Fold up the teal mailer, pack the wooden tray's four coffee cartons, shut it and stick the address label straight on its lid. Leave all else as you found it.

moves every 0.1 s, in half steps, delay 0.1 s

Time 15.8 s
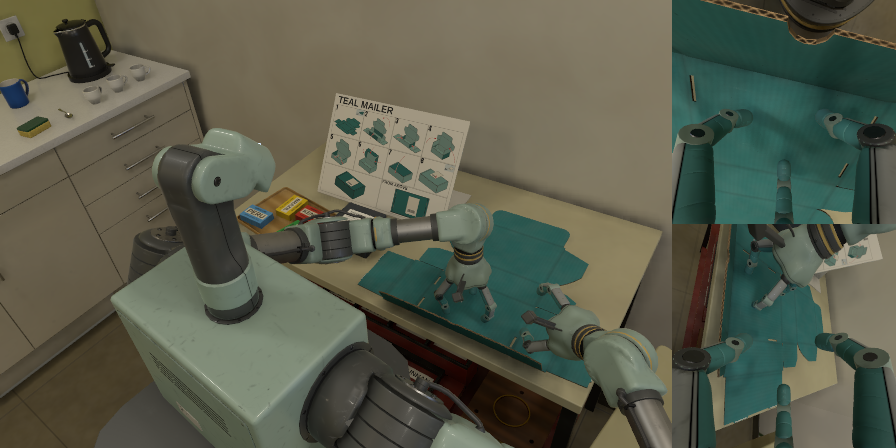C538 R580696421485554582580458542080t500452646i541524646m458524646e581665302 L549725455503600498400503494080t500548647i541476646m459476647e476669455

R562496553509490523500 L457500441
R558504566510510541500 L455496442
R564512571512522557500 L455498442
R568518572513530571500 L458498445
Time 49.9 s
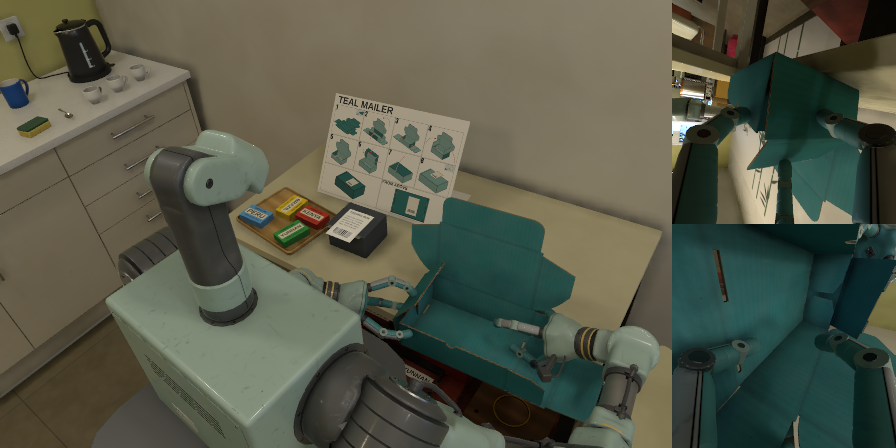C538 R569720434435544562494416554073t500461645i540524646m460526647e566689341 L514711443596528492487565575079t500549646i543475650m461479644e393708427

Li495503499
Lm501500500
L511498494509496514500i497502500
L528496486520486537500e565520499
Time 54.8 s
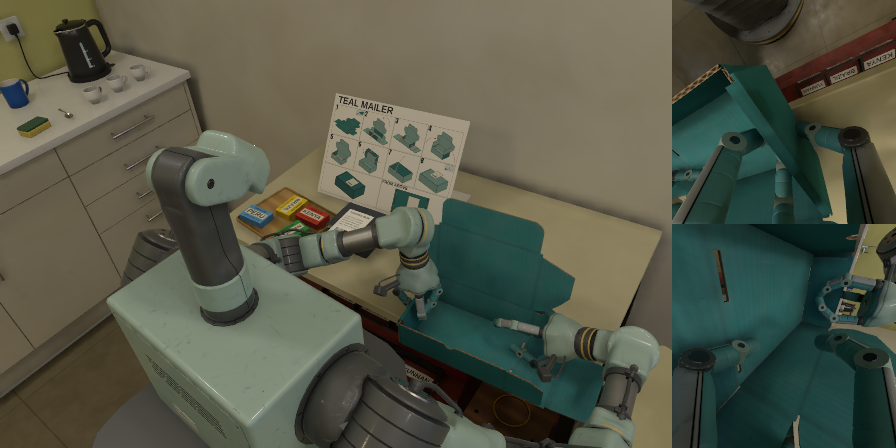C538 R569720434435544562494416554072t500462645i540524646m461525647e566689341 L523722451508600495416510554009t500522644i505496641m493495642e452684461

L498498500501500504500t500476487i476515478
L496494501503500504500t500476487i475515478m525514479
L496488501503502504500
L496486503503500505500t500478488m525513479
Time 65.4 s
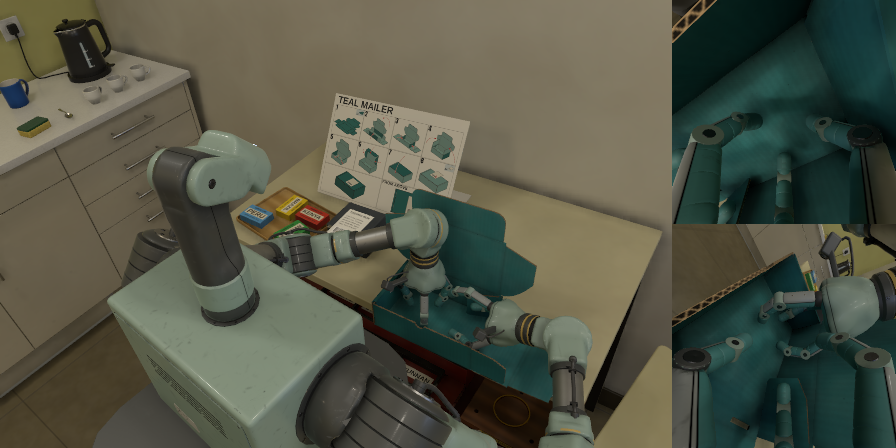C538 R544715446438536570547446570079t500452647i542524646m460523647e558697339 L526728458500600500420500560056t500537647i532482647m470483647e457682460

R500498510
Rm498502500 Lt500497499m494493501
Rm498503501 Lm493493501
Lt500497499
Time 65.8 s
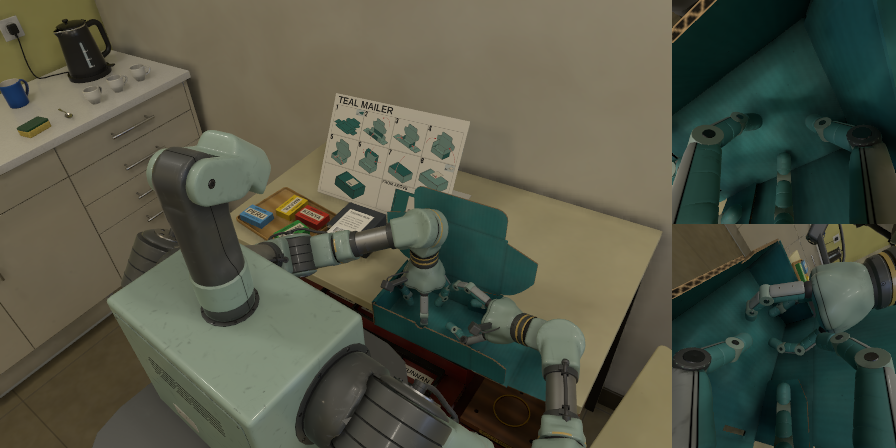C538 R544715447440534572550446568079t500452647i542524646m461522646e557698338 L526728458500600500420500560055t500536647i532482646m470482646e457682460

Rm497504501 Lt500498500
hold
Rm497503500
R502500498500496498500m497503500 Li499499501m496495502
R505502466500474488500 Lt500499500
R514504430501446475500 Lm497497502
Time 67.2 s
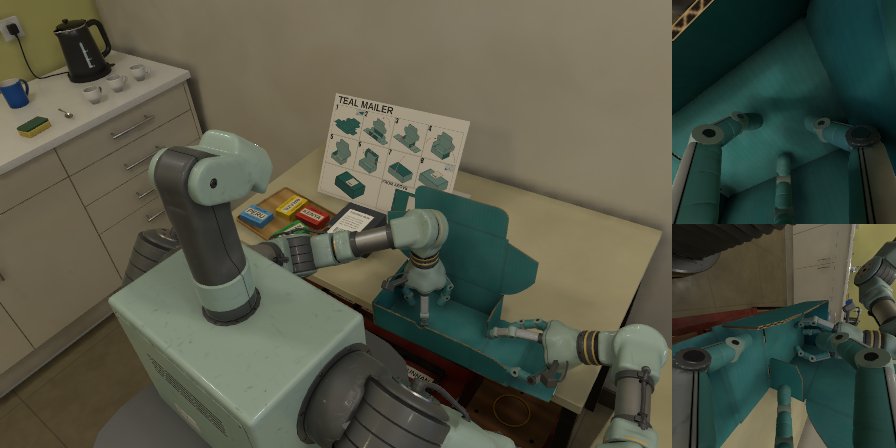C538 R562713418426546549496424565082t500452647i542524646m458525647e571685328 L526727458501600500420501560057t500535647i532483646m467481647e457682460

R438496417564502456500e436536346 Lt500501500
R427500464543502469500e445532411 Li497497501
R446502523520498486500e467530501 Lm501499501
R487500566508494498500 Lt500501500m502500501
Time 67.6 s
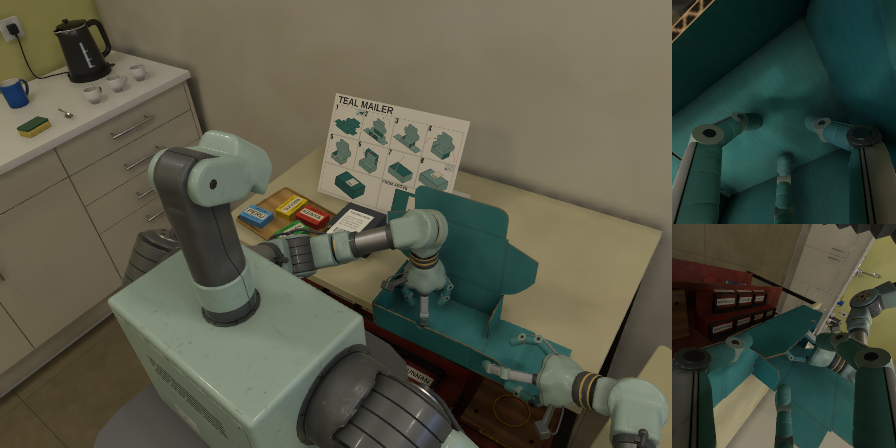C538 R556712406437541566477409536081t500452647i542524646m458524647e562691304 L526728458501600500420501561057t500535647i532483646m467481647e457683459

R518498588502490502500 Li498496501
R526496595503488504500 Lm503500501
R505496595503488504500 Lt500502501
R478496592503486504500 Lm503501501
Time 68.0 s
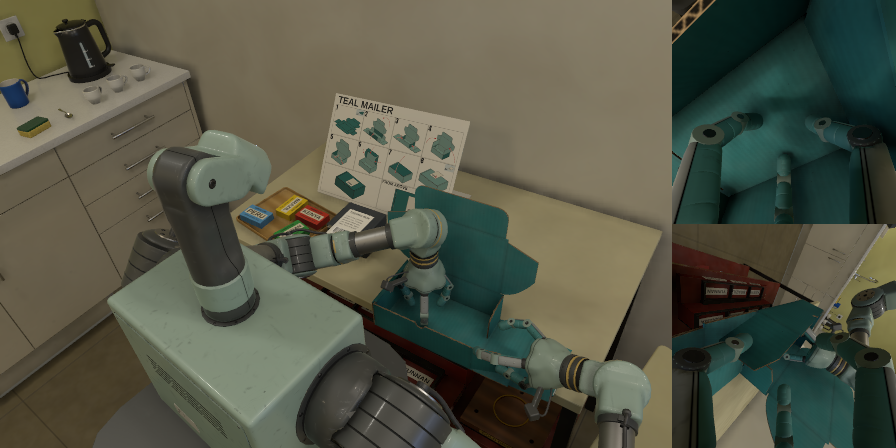C538 R556712417435539565475408531081t500452647i542524646m458524647e563694317 L526728458501600500420501561057t500536646i532483647m467481647e457683459

R452496583500482502500t500501500 Li497495501
R429496570500478500500
R414498546498470498500 Li497496501m504501500
R407500523496464499500
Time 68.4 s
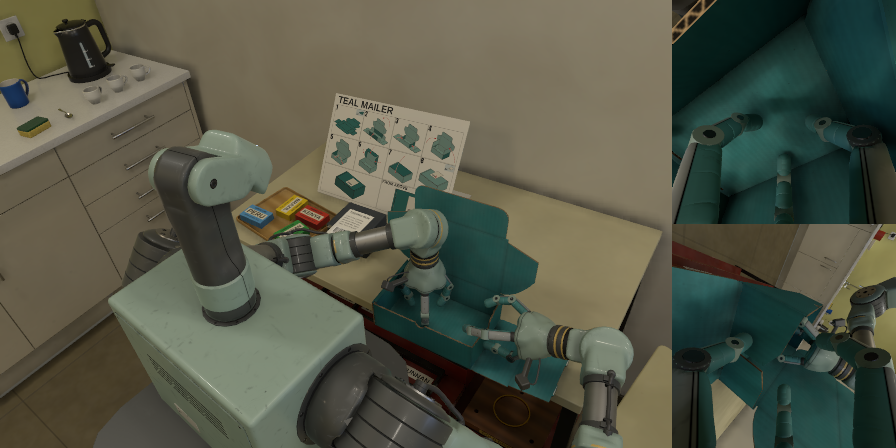C538 R551711431428538558474407528081t500451647i542524646m458524647e563693333 L526727458501600500420501561057t500536647i531482647m467481647e457682459

R413500502493462497500 Li498497501
R426500487493466497500 Li499498501
R447500480496474499500
Li500498501m505501500
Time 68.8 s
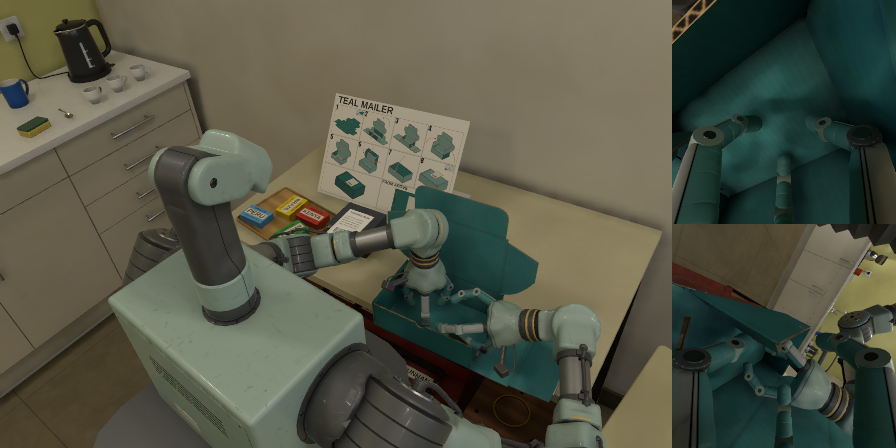C538 R536712433418540542468409525081t500452647i542524646m458524647e563693342 L526728458501600500420501560057t500536647i530481647m468481647e457682459

R488498492498494500500 Li500499501m505502500
R496498499
hold
Lt500501500i500499501m505502500
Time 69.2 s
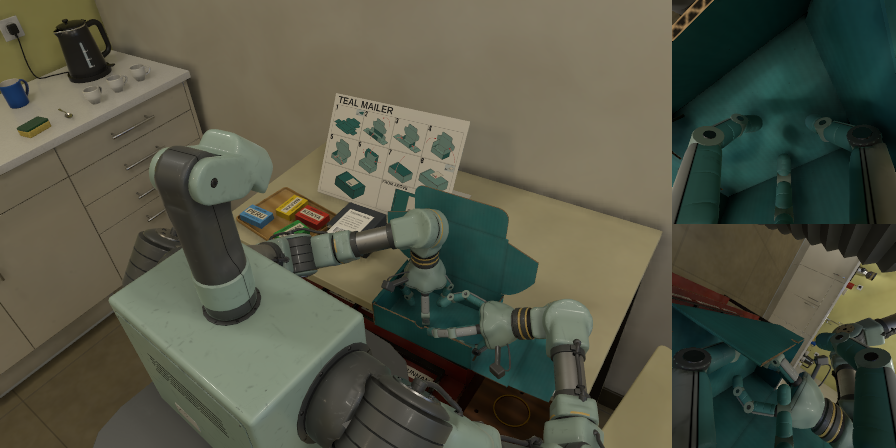C538 R533712431416541536466409523081t500452647i542524646m458524647e563692343 L526728458501600500420501560057t500536647i530481647m468481647e457682459

hold
Li501499501
R502498500500504500500
R529498510502516502500 Li501500501m506502499
R561496518505532503500 Lt500500501
R599498506507544503500t500501500
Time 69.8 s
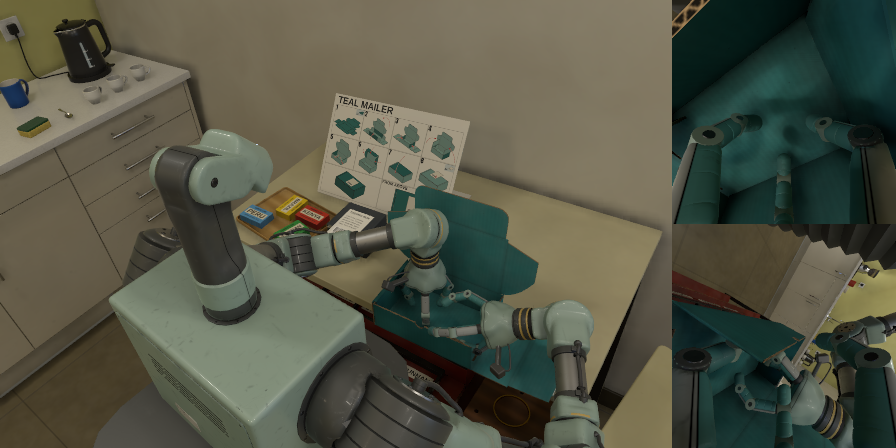C538 R535712432417540539467409524081t500452647i542524646m458524647e563692342 L526728458501600500420501560056t500536646i531481646m470482646e457682459

R618496480507548503500
R608490451504536501500e511500424 Lm499500501
R586484431501524504500 Li501502502m498499501
R563486418495526515500t500499500 Lm497499501
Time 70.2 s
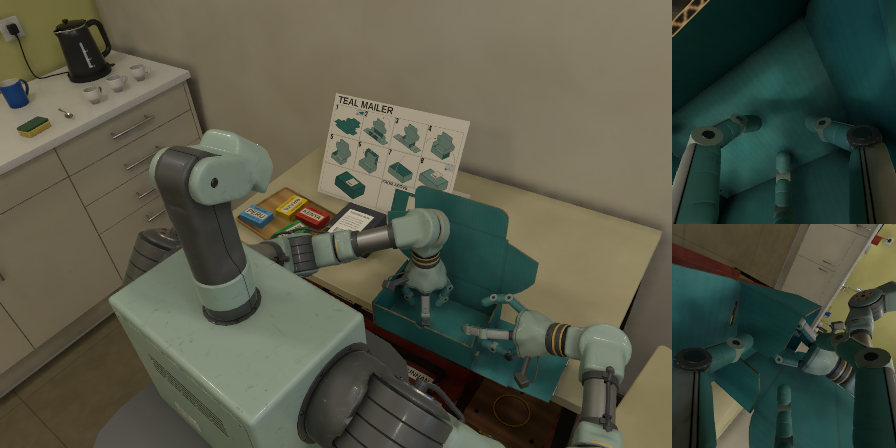C538 R555710428429537560475407528081t500453647i542524646m458524647e565693329 L526728458500600500420500560053t500536647i530481646m473484646e457682459

R553496409486542531500 Li502502502m496499501
R543508403478564553500 Lm495498501
R536518399473578569500 Lm495498501
R517530396469580580500 Li502503501m494498501
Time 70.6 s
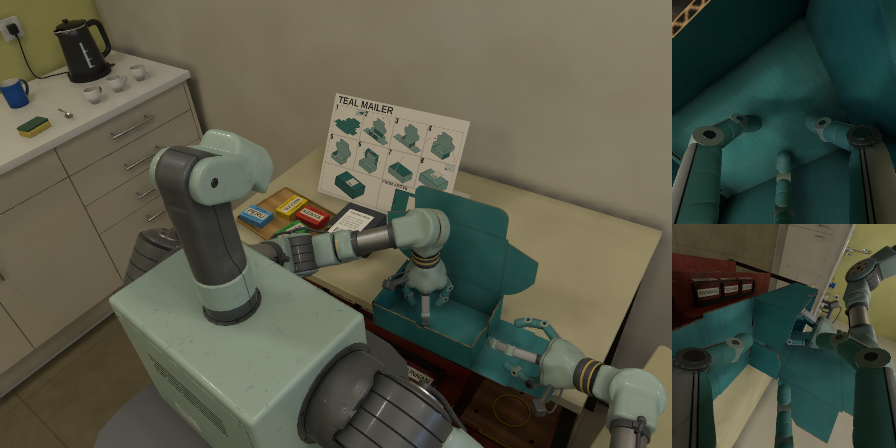C538 R562710415439530573501408538081t500452647i542524646m458524647e563693314 L526728458500600500420500561054t500536647i530481647m472484646e457682459

R501538398468574582500 Lm494497501
R486542405471562575500 Li503503502
R483540416475550566500 Lm495497501
R484528444485532544500
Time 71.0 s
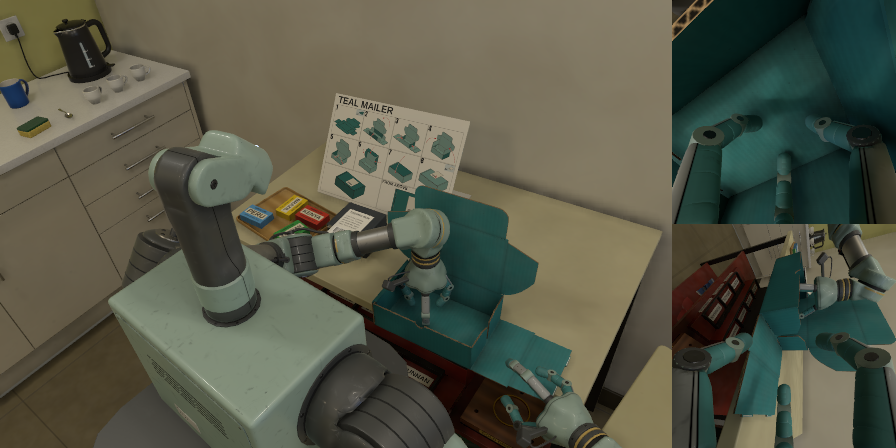C538 R564716398462522590556428541081t500452647i542524646m458524647e550694289 L526728458500600500420500561055t500536647i530481647m469483646e457682459

R490514471
Li504504501
R498498500 Lt500499500
R498498500 Li505504501
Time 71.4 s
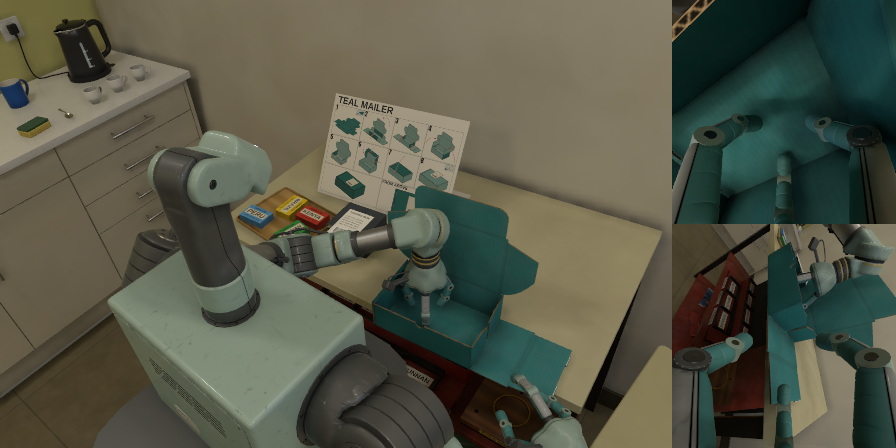C538 R562719393468521593570440537081t500452647i542524646m458524647e544693280 L526728458500600500420500560056t500536647i530481647m468482646e457682459

hold
R496504501490504512500
R496516499475514536500
R496528499462520555500 Li505504501
R498536498458524562500 Li506505501
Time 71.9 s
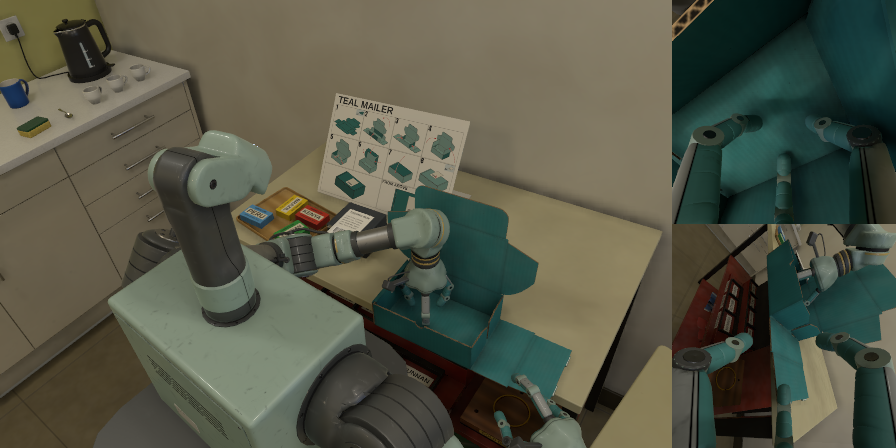C538 R562721393469524592578450539081t500452647i542524646m458524647e545692279 L526728458500600500420500560056t500536647i530481646m468482646e457682459

R508534517465520550500
R526526548478512531500
R531510559496502501500
R519490543513490473500 L490520500500500502500m497499502
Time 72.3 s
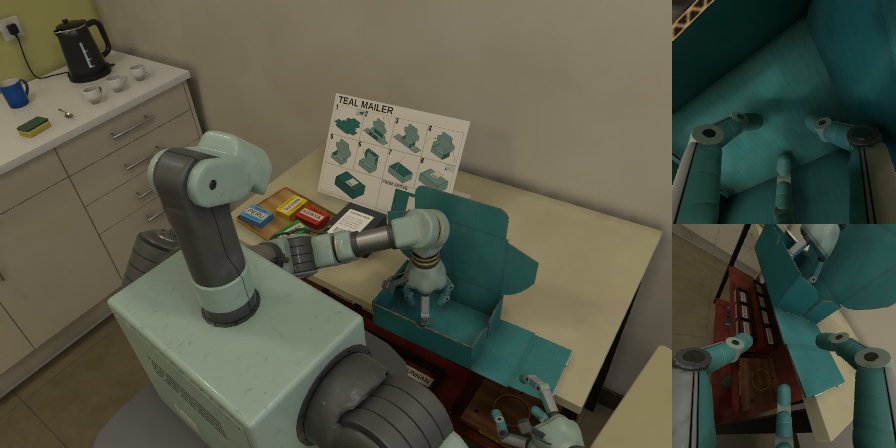C538 R565727396471532590591480536081t500452647i542524646m458524647e552687280 L526728458500600500420500560056t500536647i532483646m468482646e457682459

R499474515526484450500
R489464494532478438500 Li503501502
R495462507538476427500 Li502500502
R519464543543472413500
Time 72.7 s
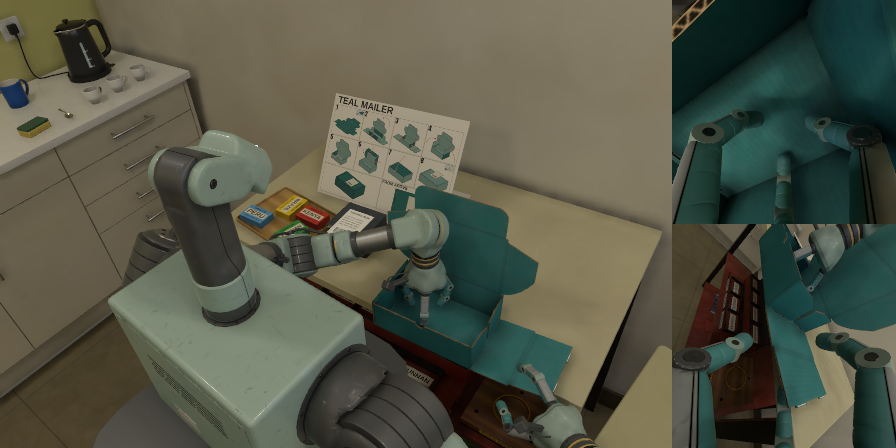C538 R565723399471528592579452539081t500452647i542524646m458524647e551691285 L526728458501600500420500560057t500536647i533485646m468482647e457682459

R523466573542470416500 L492520500
R508468580529472433500 Lt500500499i501498501m498499501
R482470571515476456500 Li501498502
R463474559505482473500m502501500 Li500497502m498499501
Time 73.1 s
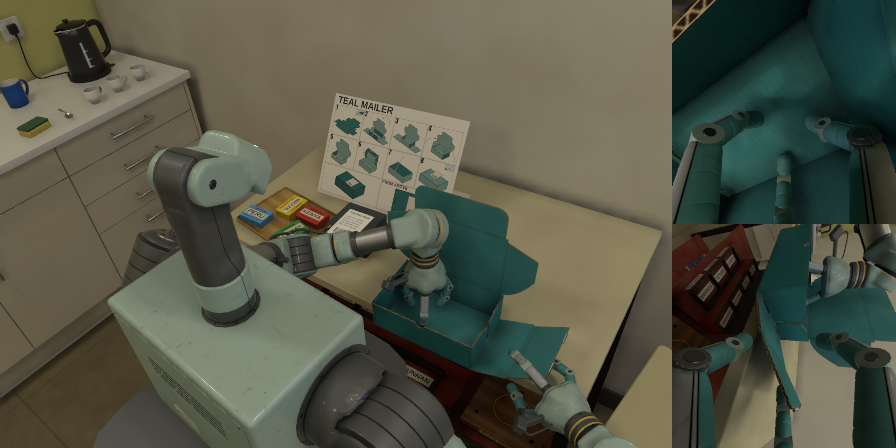C538 R568718409467522592543417536081t500452647i542524646m457523647e549698295 L526728458501600500420501560056t500536646i534485646m468482647e457682459

R454474544508478468500
R451470529515466446500 Lt500500501i500496502
R450468514527452423500m502501499 Li499495502
R450468504534444409500
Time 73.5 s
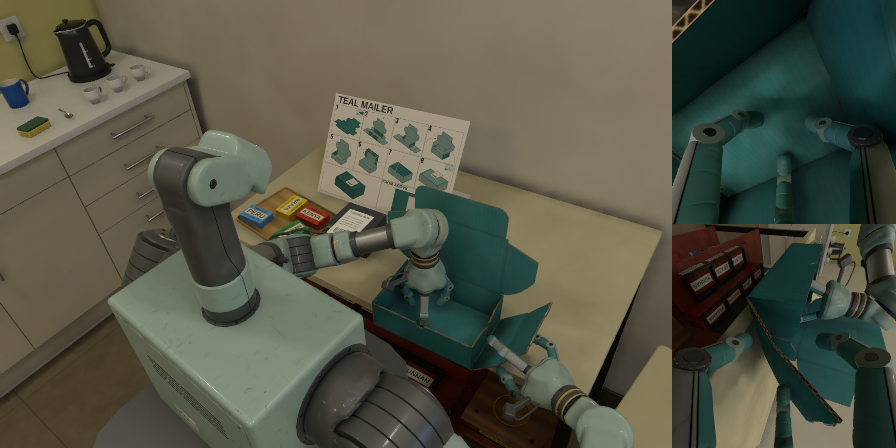C538 R561714416459526588517408535081t500452647i542524646m457524647e552699302 L526728458501600499420501561056t500536646i533485646m468482647e457682459

R455472507529432421500 Li499494502m499499501
R465474519505420444500m502502500 Lt500501500i498494502
R477474535478414462500m502502500 Li498493501
R481474555452424463500 Lm500500501
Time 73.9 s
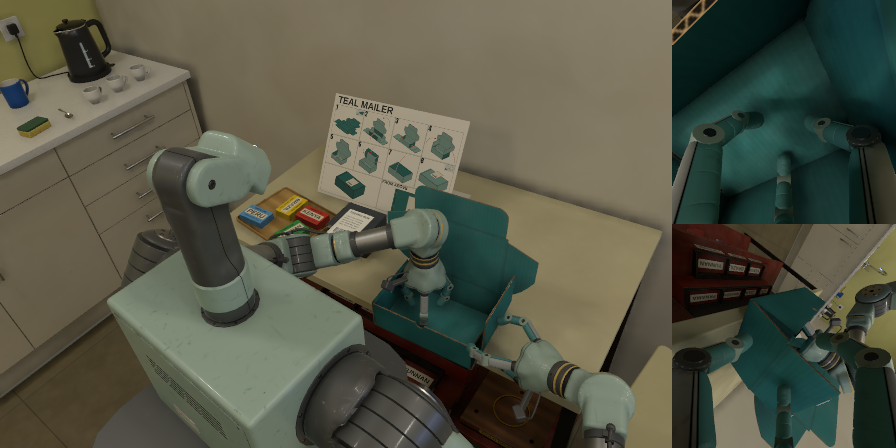C538 R553709418437540567463409520081t500452647i542524646m459524646e563693315 L526728458501600500421501561057t500535646i533485646m468481647e457682459

R480478573435442452500m501501501 Lt500501500i498492501
R477486586432474436500 Li497492502
R476498591436500425500e533408669
R477508576448518425500m495501501e508430639 Lt500501501
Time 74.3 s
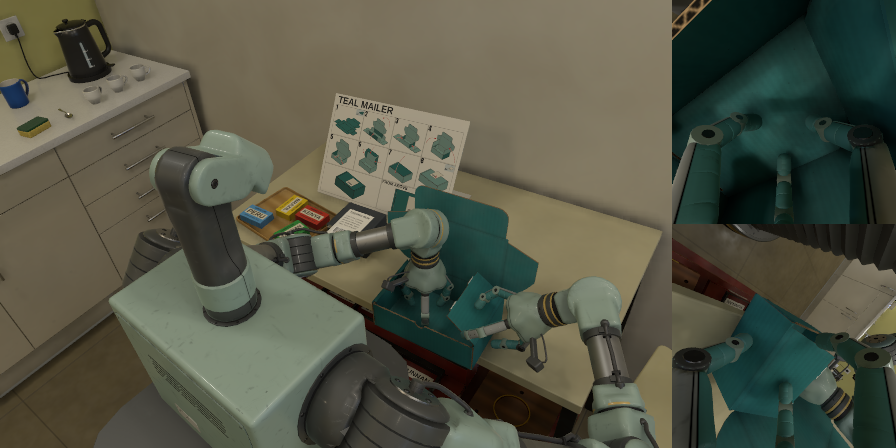C538 R550708428439572533437430533078t500452647i542524646m463524646e576679337 L526728458501600500421501561057t500536646i531481646m468482646e457682459

R483514557460522433500m495501501
R491518535467518441500m494500501
R496520519471512451500 Li500498502
R498516511479506466500m496499500 Lm500500501
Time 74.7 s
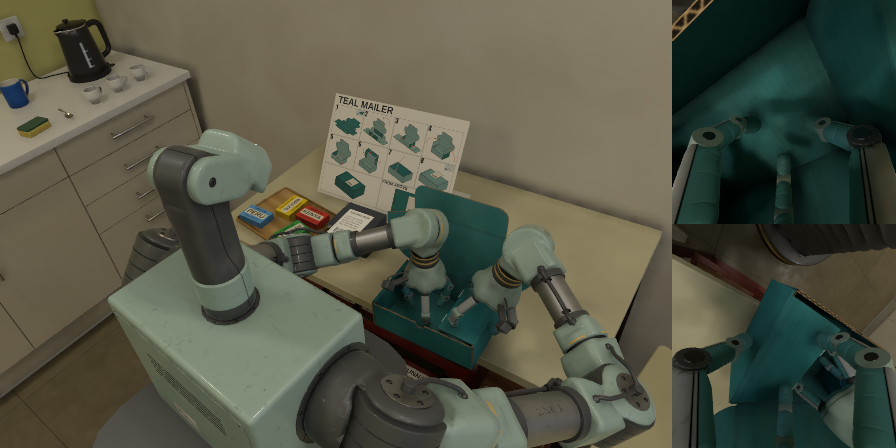C538 R549711437473595518422468554081t500452647i542524646m459526647e577669357 L526728458501600500420501561056t500536647i529479647m468482647e457682459

R499508506488504480500 Li501499501
Rm497498500 Li502500501
hold
Lt500501500i502501501
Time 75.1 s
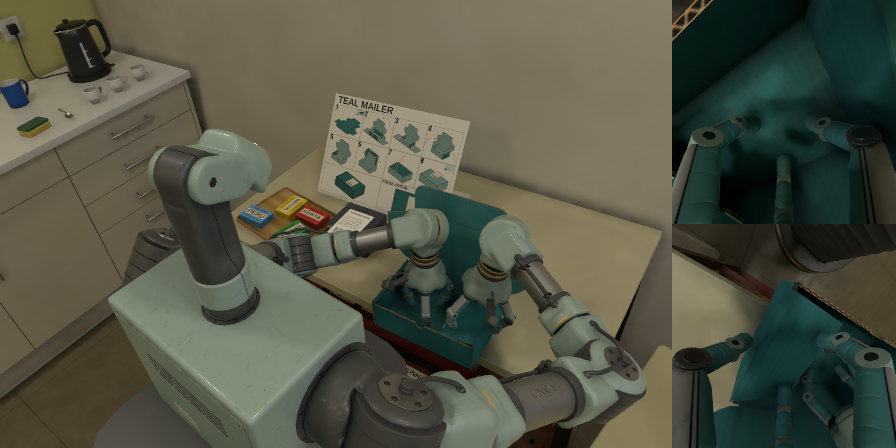C538 R549712437485598511420482557082t500452647i542524646m457525647e576664364 L526728458501600500420501560056t500536647i530479647m469482647e457682459

Rm499498500 Li502502502m500500501
Rt500503500i498499500m501499500 Li503502502
R502504498t500511500i490495500m509495500 Li503502502
R503510495t500512500i489494500m511495500 Li503503502
R507516493t500505500i490494500m511495500 Li504503502
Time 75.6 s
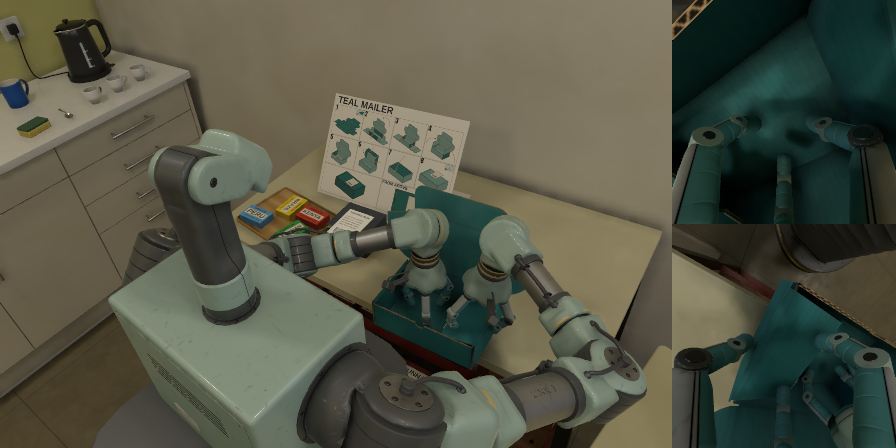C538 R549712437485598511420481557077t500455647i539523646m458524647e576664364 L527728458501600500420501560056t500537647i530480647m469482647e457682459

R507520493498500498500t500496499i490494500m511494499
R509522494i491494500m511493499 Li504504501
R509522494t500506499i496497499m504496499 Lt500499500
R509522494497500496500t500522495i483489492m517489493 Li505505501
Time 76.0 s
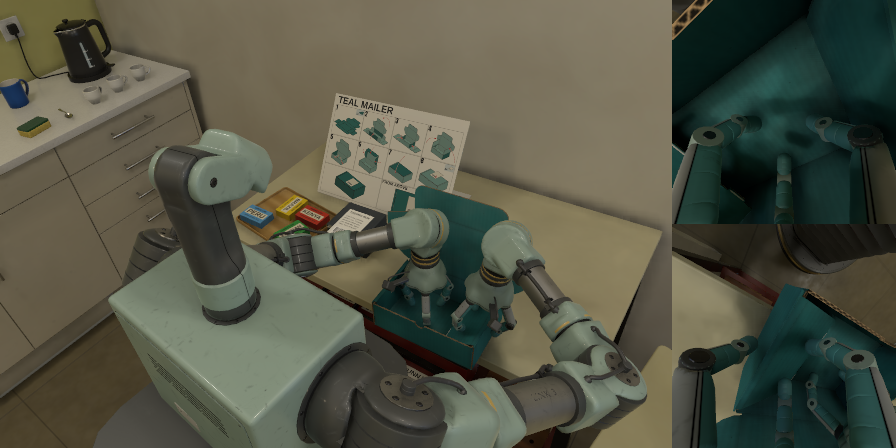C538 R550715436485598511420482557059t500457646i529518647m470519647e576666363 L527728458501600500420501560056t500537647i530480647m469482647e457682459

R507520494t500533489i470482482m530482483
R505520495497500495500t500532486i466479477m535479477
R502520498497498495500t500526489i476484484m525484484 Li505506502
R498520500495498495500t500521492i488489494m511490495 Li506506502
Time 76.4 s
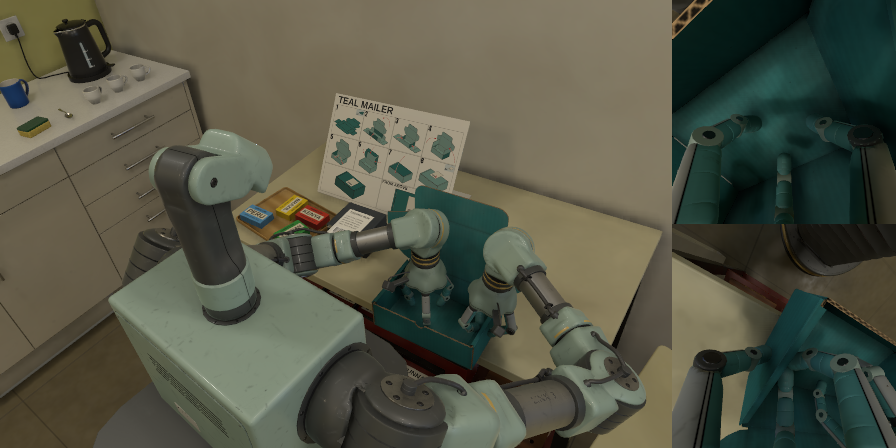C538 R552719435488599509420484558012t500478642i506507636m493507636e575667362 L527728458501600500420501560056t500537647i530481646m469483647e457682459

R498524500494500493500t500516495i495491499m504492500 Lt500498500m499498501
R498530500495500495500t500510497i499495501m500495501
R498530498495500495500t500505499i504497503m495497503
R498528498t500509497i498493498m501493498
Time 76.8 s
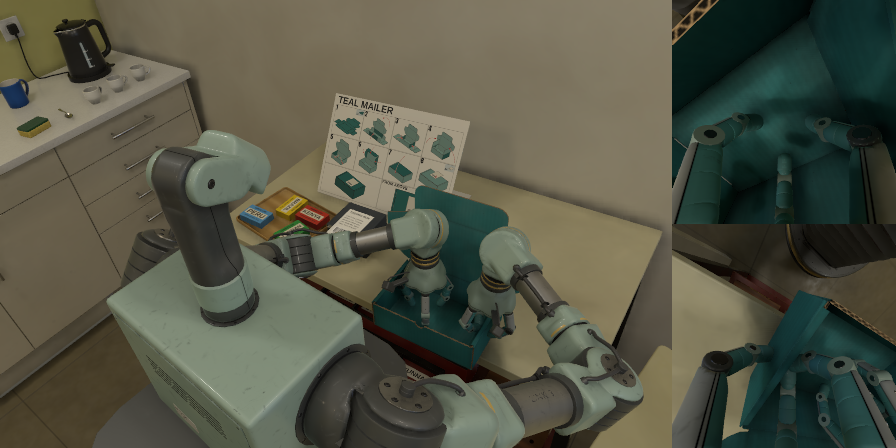C538 R553719435491599508419488558013t500479643i506509639m494510639e575667363 L526727458501600500420501560056t500536647i531483647m468483647e457682459

Rt500519491i487485489m513486489 Lm501498500
Rt500522489i484484486m516484486 Li504501501
Rt500516493i491487492m509488492
Rt500509496i498491497m501492497
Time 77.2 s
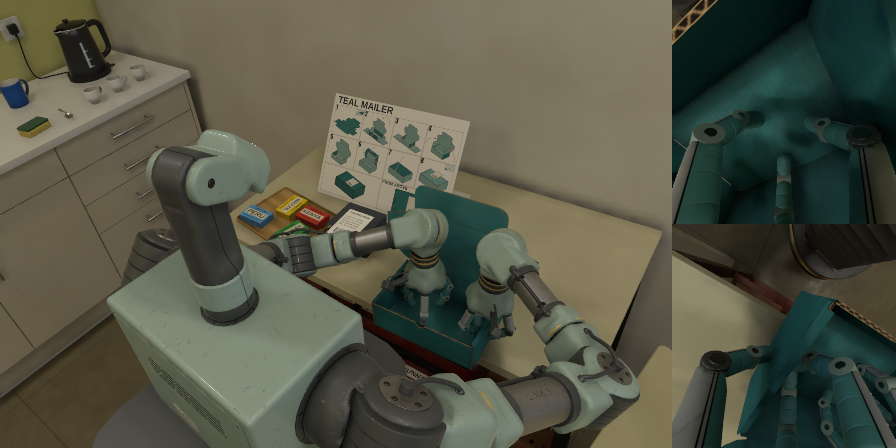C538 R553721435492600506419490558015t500480643i506511640m494511640e574667364 L526728458501600499420501560056t500535646i533486647m468482647e457682459

Rt500503500i505495502m494496502 Lt500501501i503499502
R498514498t500507498i500492499m499493499
R499512496498500498500t500518492i489486491m511486491 Li502498502
R503504495497500496500t500524487i483482484m518483485 Lt500502501i502497502
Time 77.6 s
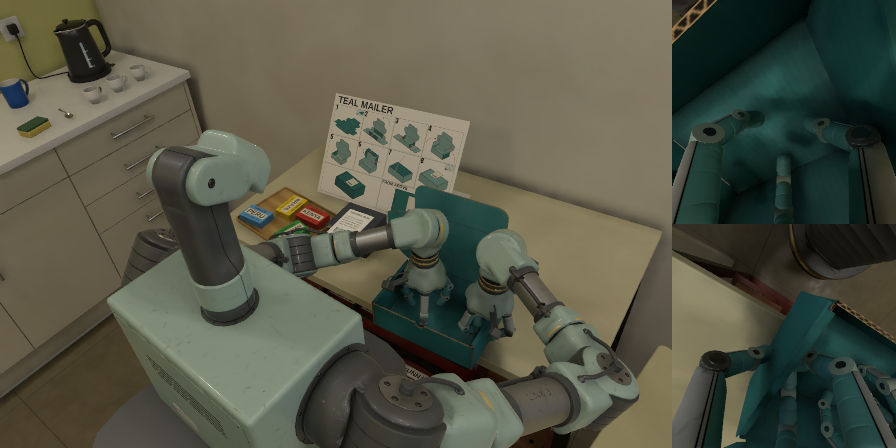C538 R553721435492600506419490558017t500478644i507511640m492512640e574668364 L526728458500600500420500560056t500534647i533486646m468481646e457682459

R505500493495500495500 Li501497502m502500501
R507496493495500495500t500527485i480480482m519481483 Lt500503500i501496502
R509494492494500493500t500526486
R511490492494500493500m519481483 Li500495502
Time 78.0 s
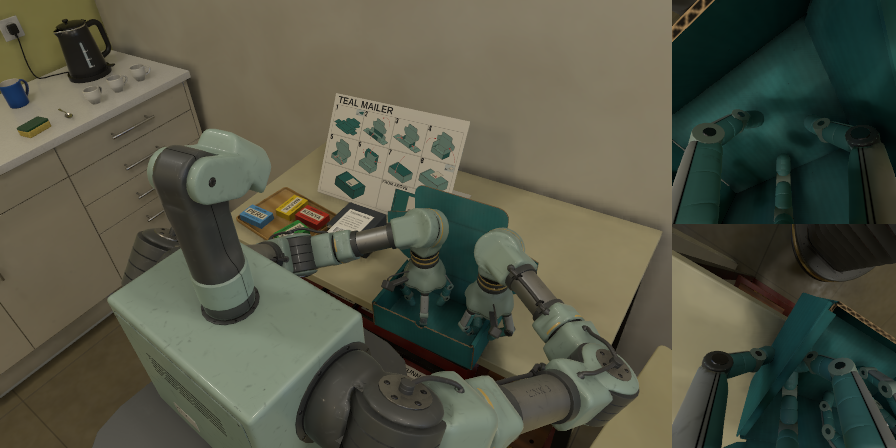C538 R553721435494600504419493558014t500481643i505511640m494512640e574667364 L526728458500600500420501560056t500535647i534485646m469481647e457682459

R509488492t500525486i480480482m519481483 Lt500503501m501501501
R507486494t500524486i479481482m520482483 Li498495502
R504482497t500523486 Li498494502
R504482499i478484481m521485483 Li497494501
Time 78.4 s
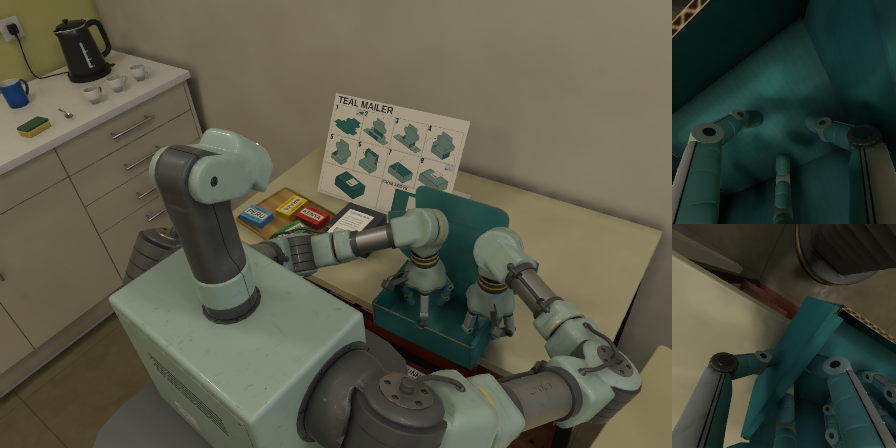C538 R554721433497600502419496558004t500486643i505506640m494506639e575666365 L526727458501600499421501561057t500536647i534484647m469481647e457682459

R502480500500500498500t500524485 Lt500502500i497494501m500502501
Rm522485482
R500482502i477483479m522484481 Lt500501500i498495501
R500482502t500525484 Lm499502501
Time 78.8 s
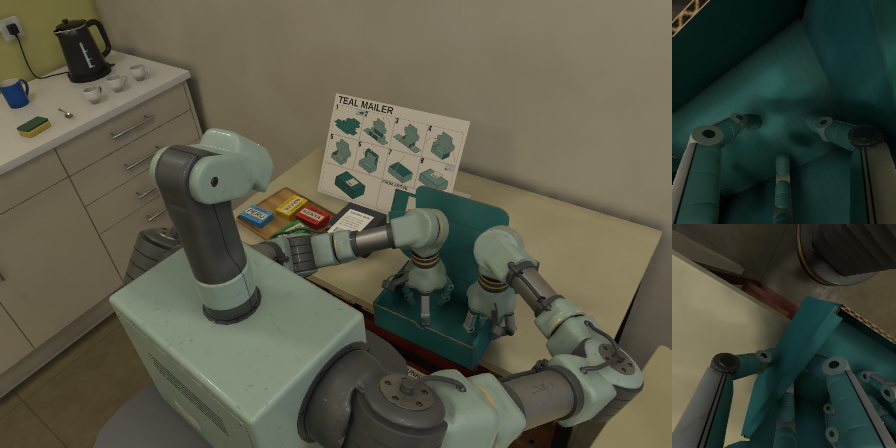C538 R555720433497600501419497558004t500486644i505506641m495506640e575665365 L527727458501600499421501561057t500538647i531481646m470481647e457682459

Rm523484480 Lm499503501
R500488500i476483478 Lt500499500
R500498500 Li500498502m498503501
R500508500e492516500
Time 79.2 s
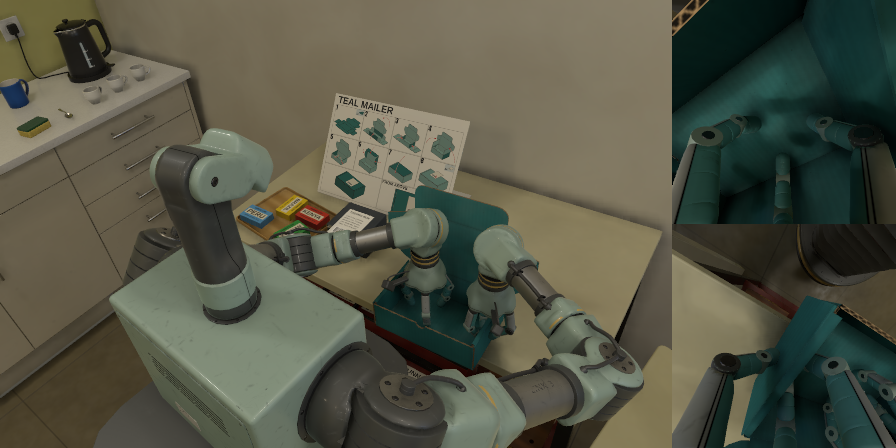C538 R555720433497600501419497558004t500486644i505506641m495506641e575664365 L527727458501600499421501561057t500538647i530480646m470481646e457682459

R500518502t500526483 Lt500498500i501499502
R500520502 Li501500502m498503501
Li502500502m498503501
R500518500 Li503501502
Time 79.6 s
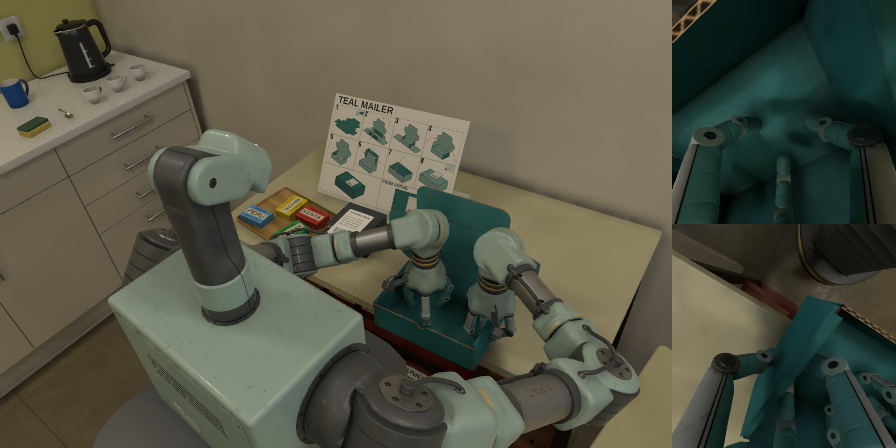C538 R555721433498600502419497558004t500487644i505506641m495506641e574666365 L526727458501600500421501561056t500536647i528480647m469482647e457682459

Lt500499500i504501501m499503500
Li505501501
Li506502501
hold
